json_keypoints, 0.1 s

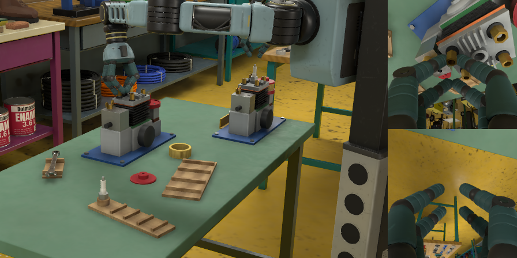R 548 -247 220, 16 -25 -96, 84 54 0, 19, tips 19 -18 131, 19 17 131, -19 17 131, -19 -17 131. L 520 367 184, -27 8 -96, -23 -97 -1, 8, tips 19 11 131, 19 -13 131, -19 -7 128, -19 6 128. Base. Camera -837 1414 648, 67 -67 -32, -69 -72 3
{"right": {"points": [528.9, -216.5, 334.2, 531.5, -257.0, 219.7, 564.1, -236.2, 219.6], "thumb": [18.6, -17.8, 131.0], "index": [18.6, 17.1, 131.0], "middle": [-18.6, 17.3, 130.7], "ring": [-18.6, -16.9, 131.3]}, "left": {"points": [552.7, 357.7, 299.2, 517.1, 353.4, 183.9, 523.6, 380.5, 184.2], "thumb": [19.0, 11.2, 130.9], "index": [18.6, -12.9, 130.6], "middle": [-18.6, -6.6, 127.6], "ring": [-18.6, 6.3, 127.5]}, "base": [0.0, 0.0, 0.000]}

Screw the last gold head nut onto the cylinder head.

{"right": {"points": [528.7, -216.6, 334.4, 531.4, -257.0, 219.8, 563.8, -236.3, 219.7], "index": [18.6, 16.6, 131.0], "middle": [-18.6, 17.4, 130.7], "ring": [-18.6, -17.1, 131.3]}, "left": {"points": [545.1, 350.0, 299.3, 517.5, 371.9, 184.2, 533.1, 384.4, 184.5], "thumb": [18.8, 4.3, 128.5], "index": [18.6, 1.1, 124.7], "middle": [-18.6, -2.5, 125.7], "ring": [-18.6, 2.2, 125.7]}, "base": [-0.1, 0.0, 0.000]}
